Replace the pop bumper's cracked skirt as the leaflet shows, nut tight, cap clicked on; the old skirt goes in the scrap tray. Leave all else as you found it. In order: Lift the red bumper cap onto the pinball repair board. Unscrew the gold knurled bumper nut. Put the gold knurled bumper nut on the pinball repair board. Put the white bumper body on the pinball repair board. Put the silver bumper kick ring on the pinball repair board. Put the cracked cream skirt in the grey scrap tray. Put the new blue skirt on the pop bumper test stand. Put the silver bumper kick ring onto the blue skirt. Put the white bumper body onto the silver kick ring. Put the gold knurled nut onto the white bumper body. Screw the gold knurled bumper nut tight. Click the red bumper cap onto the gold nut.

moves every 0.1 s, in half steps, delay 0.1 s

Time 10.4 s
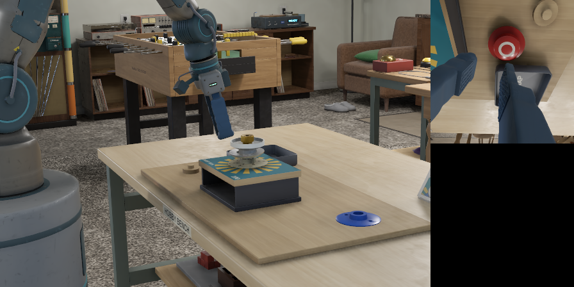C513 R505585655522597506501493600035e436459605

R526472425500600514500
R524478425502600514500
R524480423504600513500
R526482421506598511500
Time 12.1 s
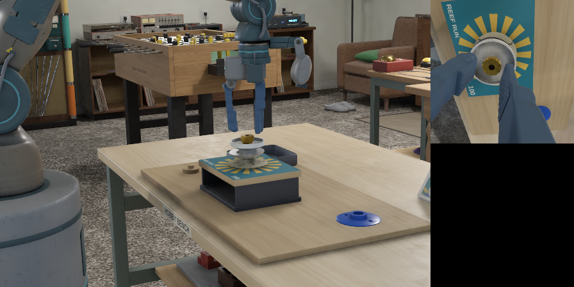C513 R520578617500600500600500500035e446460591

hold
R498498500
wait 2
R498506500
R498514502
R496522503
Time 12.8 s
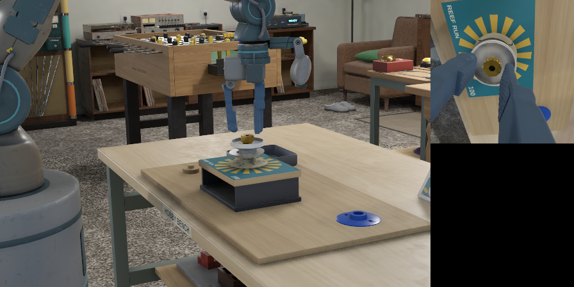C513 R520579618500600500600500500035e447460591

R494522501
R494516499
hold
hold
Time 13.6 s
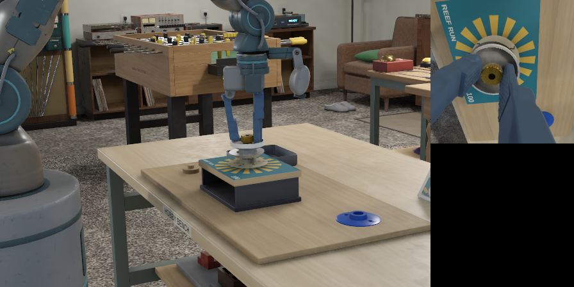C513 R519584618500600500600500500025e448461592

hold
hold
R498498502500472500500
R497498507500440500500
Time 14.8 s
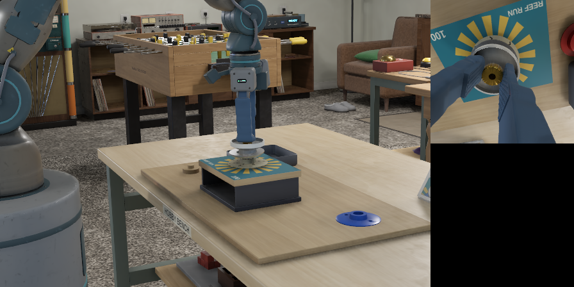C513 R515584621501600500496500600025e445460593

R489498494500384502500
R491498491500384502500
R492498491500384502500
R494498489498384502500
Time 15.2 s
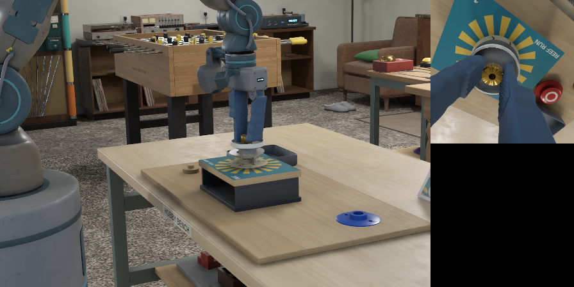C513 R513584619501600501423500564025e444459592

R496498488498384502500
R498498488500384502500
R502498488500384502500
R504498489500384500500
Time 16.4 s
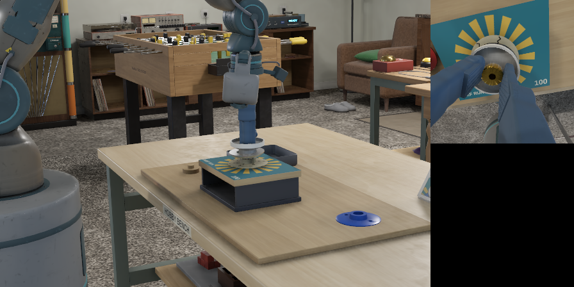C513 R516583615500600500494500400025e445460590

R500498500
R500498498
hold
hold
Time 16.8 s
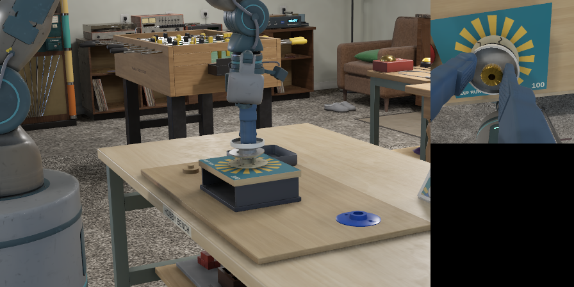C513 R516583614500600500498500400035e446460590

hold
hold
R491494497500534500500
R485492496500570500500
R482490499500600500500
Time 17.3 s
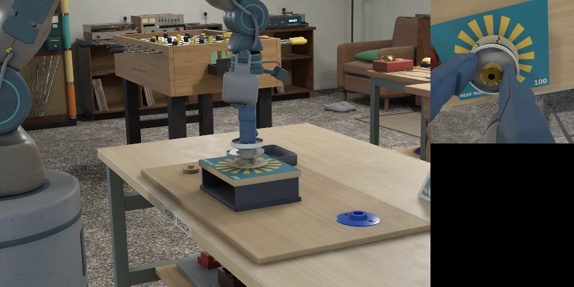C513 R516583614500600500482500402035e445459590

R483492505500616498500
R485494508500622498500
R488496512500624500500
R492498515500624500500
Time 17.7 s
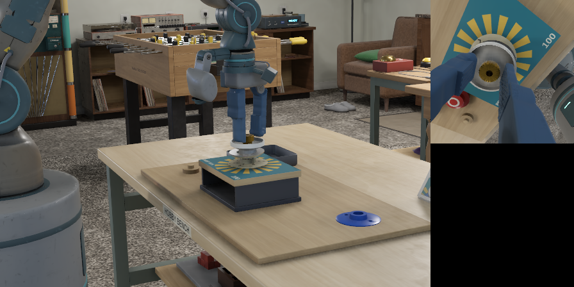C513 R512582616500600500410501456035e442458590

R495498517500624500500
R499498516500624500500
R500498514500624500500
R504498513500622500500
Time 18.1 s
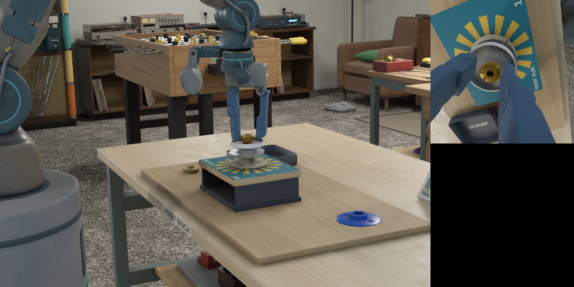C513 R512582619500600500409500542035e443458591

R508498513500622500500
R512498510500624500500
R513498508500624500500
R515498504500624498500
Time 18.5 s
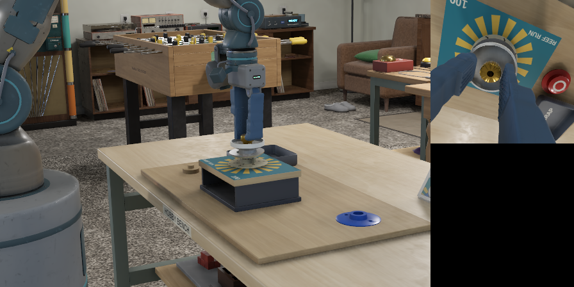C513 R514582621500600500465500594035e444459592

R516498499500624498500
R513498496500624498500
R513496492500622498500
R511496490500622498500
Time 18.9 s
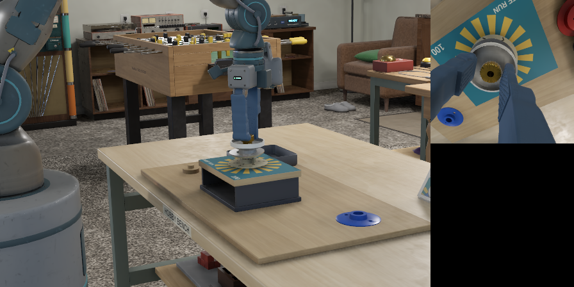C513 R518582621500600500551500586035e446461593

R510496486500624500500
R506498485500624500500
R503498483498624500500
R497500482498622498500
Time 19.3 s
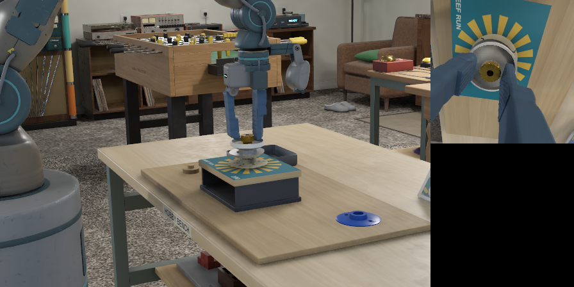C513 R520582618499600501600501504035e448461591

R493502485498620498500
R488504490498608498500
R489504494500588500500
R491502497500552500500
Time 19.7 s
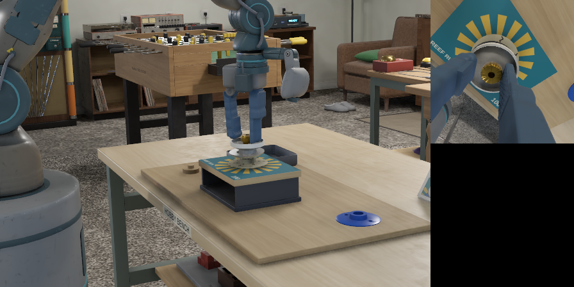C513 R519583616500600500574500433035e447460591

R493500497500520500465
hold
hold
hold
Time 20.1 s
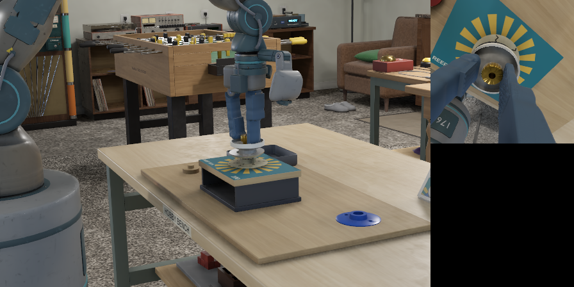C513 R518583615500600500568500427025e447460590

hold
hold
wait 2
R500498502500466502500
R501498506500430502500
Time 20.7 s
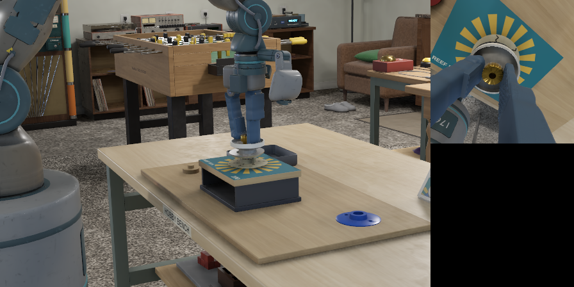C513 R518583615501600500569500428025e447460591

R501498508500400502500
R500498510500386502500
R498498511500378502500
R496498511500376502500
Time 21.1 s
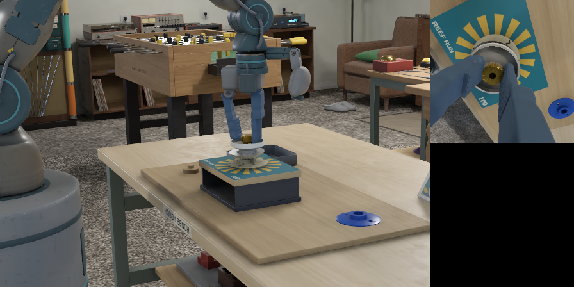C513 R519583618501600500600499493025e447461592

R492498511500376502500
R489498510501376504500
R487498506501376504500
R487498504501376504500
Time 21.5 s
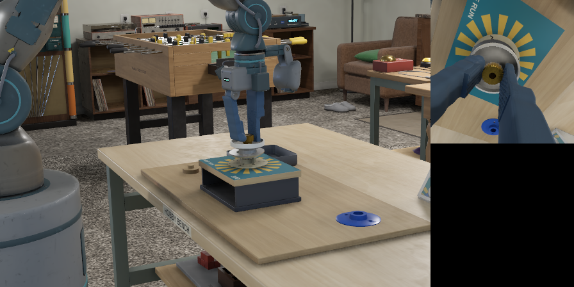C513 R518583620501600500568499573025e446461592

R486498502500378502500
R486498498500378502500
R485498496500376502500
R487498494500376502500
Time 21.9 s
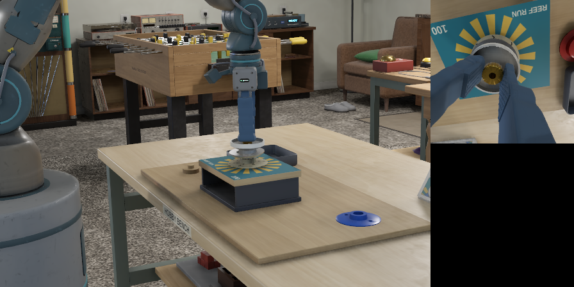C513 R515583621501600500486500599025e445460592

R488498490498376502500
R490498489498376502500
R492498487498376502500
R494498487500378502500
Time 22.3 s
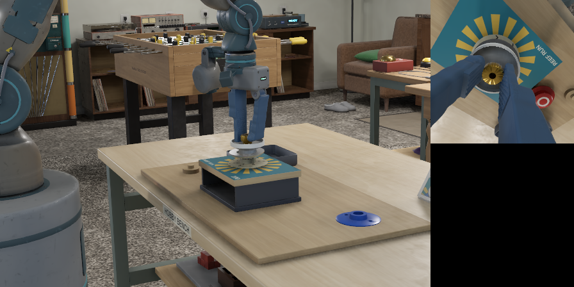C513 R513583619501600501414500551025e444459591

R498498486500378502500
R500498486500376502500
R502498488500376500500
R506498487500376500500
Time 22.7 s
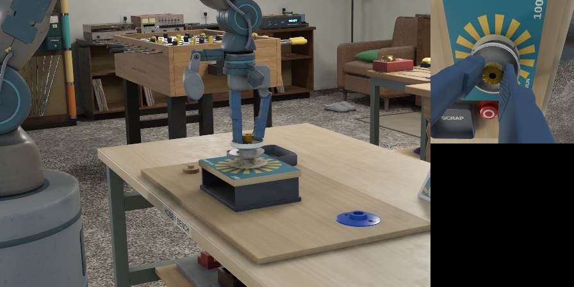C513 R513583617500600501406500466025e444459590

R509498491500378500500
R509498492500380500500
R509498494500392500500
R508498497500412500500
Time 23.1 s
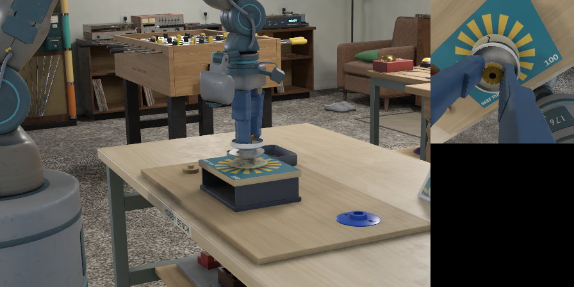C513 R515583615500600500466500406025e445459590

R504498499500448500500
R500498500500480500510
R498498498
R497498496
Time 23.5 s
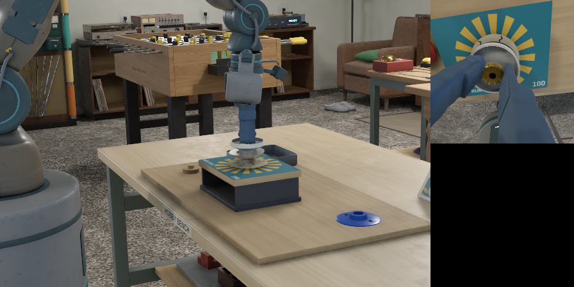C513 R516583615500600500497500400029e445459590

hold
hold
hold
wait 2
R494494499500534500500
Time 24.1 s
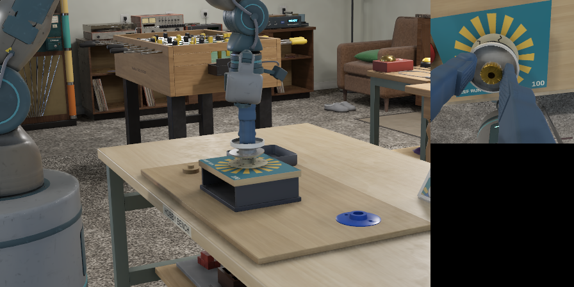C513 R516583614500600500497500400035e445459590

R489492498500570498500
R486490500500600498500
R485492505500614498500
R485494508500622500500
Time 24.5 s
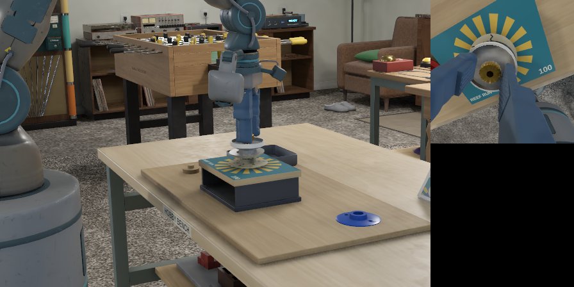C513 R514582614500600500456500410035e443458589

R488496512500624500500
R492498515500624500500
R495498517500624500500
R499498516500624500500
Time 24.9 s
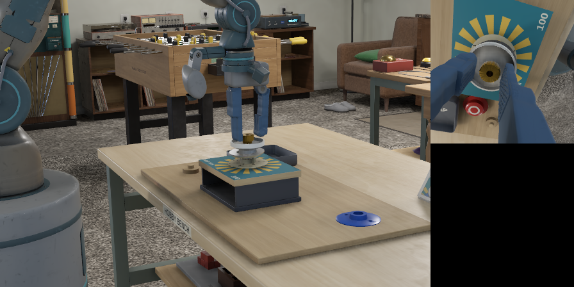C513 R512582617500600500401500488035e442458590

R501498516500624500500
R504498513500622500500
R508498513500622500500
R512498510500624500500
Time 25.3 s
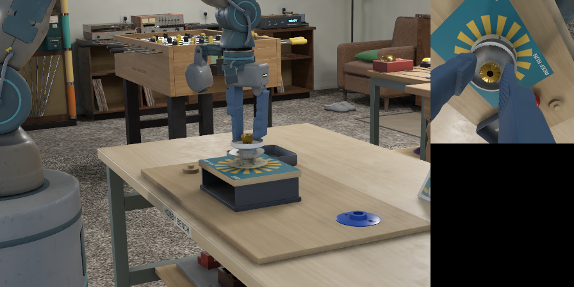C513 R513582620500600500428500569035e443459592

R513498508500624500500
R514498502500624498500
R516496499500624498500
R515498495500624498500
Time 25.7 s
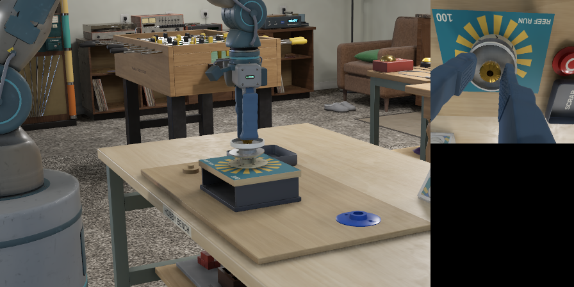C513 R516582622500600500509500600035e446460593

R513498492500622500500
R510498488498622500500
R510496486498624498500
R506498485498624498500
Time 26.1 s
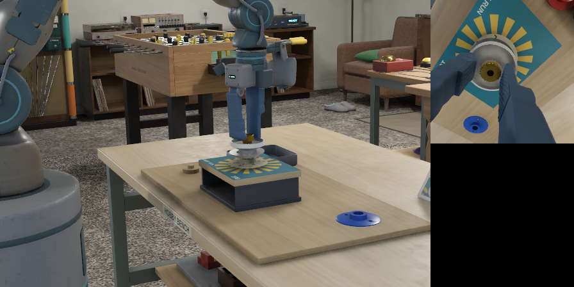C513 R519582620499600500583501556035e447461592

R501498484500624498500
R497500482500624498500
R493502485498620498500
R490504489498606500500
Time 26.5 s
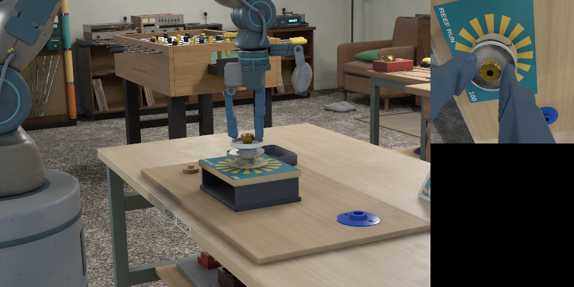C513 R520582616500600500596500471035e447461591

R489502494500588500500
R491500497500552500500
R496498499500520500465
hold
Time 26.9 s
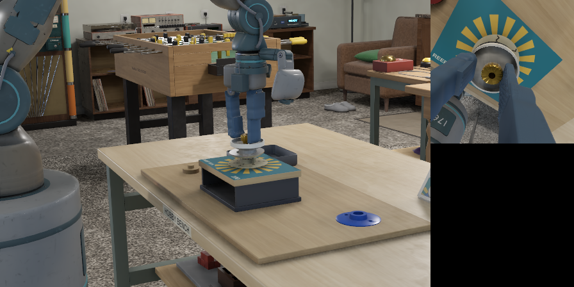C513 R518583615500600500568500427035e447460590

hold
hold
hold
R498498498
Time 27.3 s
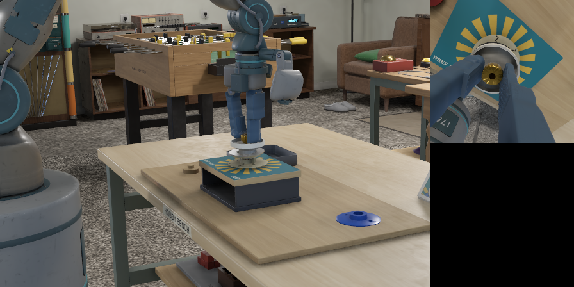C513 R518583616500600500568500427025e447460590

hold
R498498498500500500500
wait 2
R500498502500466500500
R501498506500430500500
R501498508500400500500
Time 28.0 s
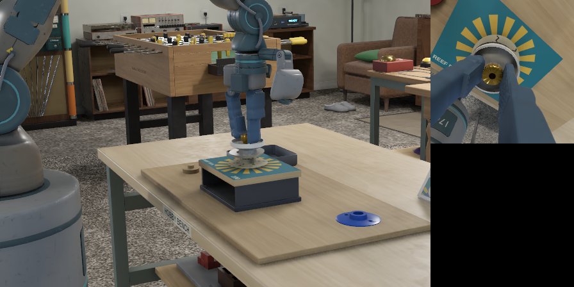C513 R518583616500600500579500438025e447461591

R500498510500386502500
R498498511502378502500
R494498511502376502500
R491498509502376502500
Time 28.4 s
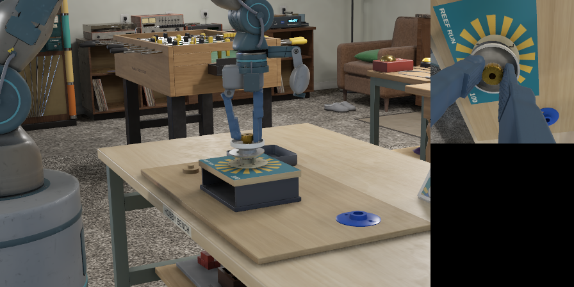C513 R519583618500600500600500504025e447461592

R489498508500376502500
R487498506500376502500
R487498504501376504500
R486498500501376504500
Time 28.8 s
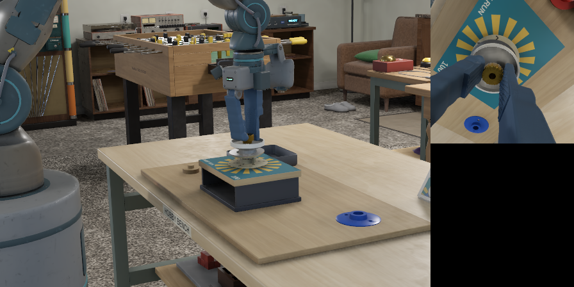C513 R517583620501600500550500586025e446460593

R486498498500376502500
R487498494500376502500
R487498492500376502500
R488498490500378502500
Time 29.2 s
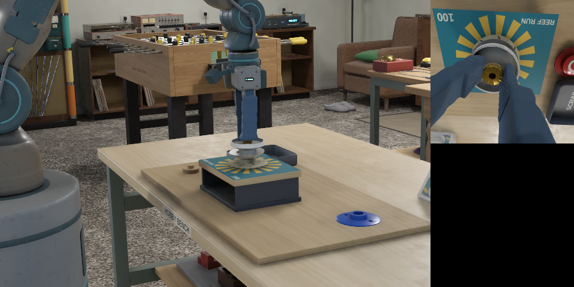C513 R515583620501600500464500593025e444459592

R490498487498378502500
R494498487498376502500
R496498487498376502500
R500498486500376502500
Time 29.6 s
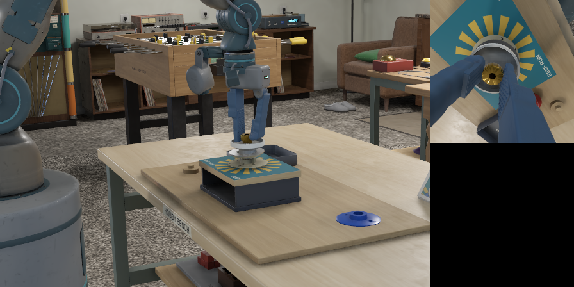C513 R513583618500600501405500531025e443459591

R502498486500376500500
R504498487500376500500
R506498489500378500500
R509498491500378500500
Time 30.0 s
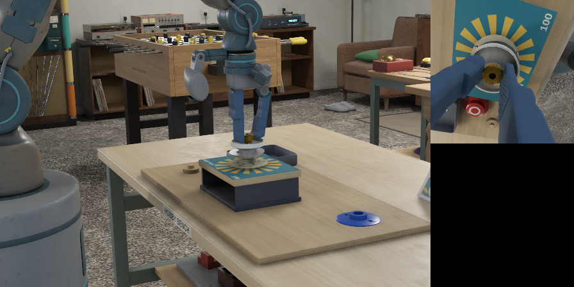C513 R513583616500600501416500446025e444459590

R509498492500380500500
R510498496500392500500
R508498499500412500500
R504498499502448500500
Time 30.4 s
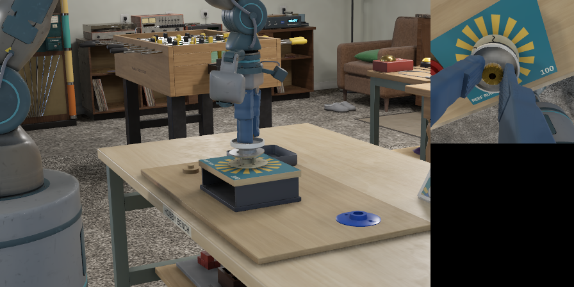C513 R516583615500600500481500402025e445459590

R500498500502480500510
R498498498
R497498496
hold
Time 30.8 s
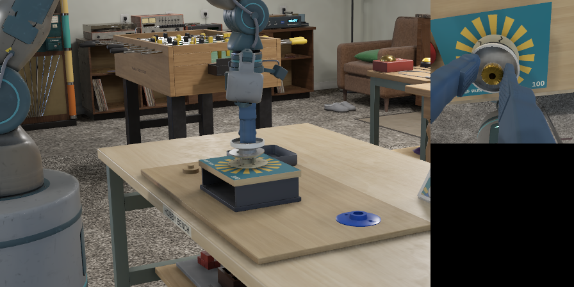C513 R516583614500600500497500400035e445459590

hold
hold
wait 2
R494494499498534500500
R489492498498570498500
